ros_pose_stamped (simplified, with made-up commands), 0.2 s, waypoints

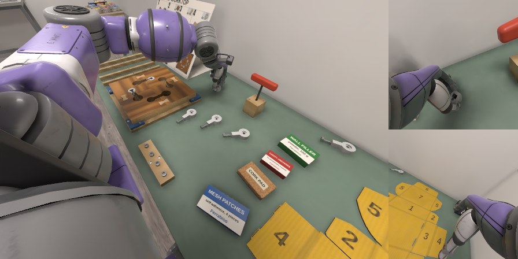R 277 -417 283, 0 0 -100, 99 -17 0, 96, tips 15 -12 123, 21 106 124, 4 106 125, -13 107 122. L 555 434 36, 0 0 -100, -93 -38 0, 22, tips 15 -27 124, 24 -64 125, 6 -64 125, -10 -40 60. Base. Head 53 49. Camera 155 62 380, 39 52 -76, 80 -60 0
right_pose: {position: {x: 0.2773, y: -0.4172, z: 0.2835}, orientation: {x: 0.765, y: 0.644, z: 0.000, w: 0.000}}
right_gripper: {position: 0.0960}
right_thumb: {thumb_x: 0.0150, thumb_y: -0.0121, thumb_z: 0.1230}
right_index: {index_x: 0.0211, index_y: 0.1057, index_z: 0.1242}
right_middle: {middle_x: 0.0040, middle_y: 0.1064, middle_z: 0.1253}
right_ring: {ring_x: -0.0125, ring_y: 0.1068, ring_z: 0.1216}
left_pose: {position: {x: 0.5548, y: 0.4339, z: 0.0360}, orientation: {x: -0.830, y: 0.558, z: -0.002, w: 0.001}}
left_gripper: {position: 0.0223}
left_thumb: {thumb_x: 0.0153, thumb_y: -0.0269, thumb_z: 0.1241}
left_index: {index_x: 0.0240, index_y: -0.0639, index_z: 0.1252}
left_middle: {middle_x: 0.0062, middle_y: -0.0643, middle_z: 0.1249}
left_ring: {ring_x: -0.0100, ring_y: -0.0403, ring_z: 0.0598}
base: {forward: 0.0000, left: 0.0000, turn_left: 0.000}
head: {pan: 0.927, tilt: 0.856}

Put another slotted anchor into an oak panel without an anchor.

right_thumb: {thumb_x: 0.0149, thumb_y: -0.0120, thumb_z: 0.1231}
right_index: {index_x: 0.0211, index_y: 0.1056, index_z: 0.1243}
right_middle: {middle_x: 0.0039, middle_y: 0.1063, middle_z: 0.1253}
right_ring: {ring_x: -0.0126, ring_y: 0.1067, ring_z: 0.1216}
left_pose: {position: {x: 0.5460, y: 0.4408, z: 0.0682}, orientation: {x: -0.816, y: 0.578, z: -0.002, w: 0.001}}
left_gripper: {position: 0.0077}
left_thumb: {thumb_x: 0.0161, thumb_y: -0.0383, thumb_z: 0.1211}
left_index: {index_x: 0.0231, index_y: -0.0591, index_z: 0.1238}
left_middle: {middle_x: 0.0062, middle_y: -0.0586, middle_z: 0.1228}
left_ring: {ring_x: -0.0100, ring_y: -0.0408, ring_z: 0.0582}
base: {forward: -0.0002, left: 0.0002, turn_left: 0.000}
head: {pan: 0.925, tilt: 0.856}
